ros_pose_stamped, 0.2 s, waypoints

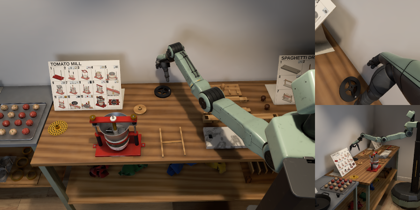R 808 451 971, 0 0 -100, 90 44 0, 115, tips 19 -13 147, 31 125 149, 8 126 150, -13 48 80. Base. Camera -423 374 1948, 70 7 -72, 8 -100 -2
pose: {position: {x: 0.8083, y: 0.4509, z: 0.9706}, orientation: {x: -0.529, y: -0.849, z: 0.000, w: 0.000}}
gripper: {position: 0.1152}
thumb: {thumb_x: 0.0192, thumb_y: -0.0132, thumb_z: 0.1473}
index: {index_x: 0.0307, index_y: 0.1255, index_z: 0.1491}
middle: {middle_x: 0.0081, middle_y: 0.1259, middle_z: 0.1501}
ring: {ring_x: -0.0132, ring_y: 0.0485, ring_z: 0.0797}
base: {forward: 0.0000, left: 0.0000, turn_left: 0.000}

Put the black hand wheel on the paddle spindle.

pose: {position: {x: 0.8084, y: 0.4511, z: 0.9484}, orientation: {x: -0.529, y: -0.849, z: 0.000, w: 0.000}}
thumb: {thumb_x: 0.0193, thumb_y: -0.0133, thumb_z: 0.1472}
index: {index_x: 0.0306, index_y: 0.1254, index_z: 0.1491}
middle: {middle_x: 0.0081, middle_y: 0.1261, middle_z: 0.1501}
ring: {ring_x: -0.0132, ring_y: 0.0484, ring_z: 0.0791}
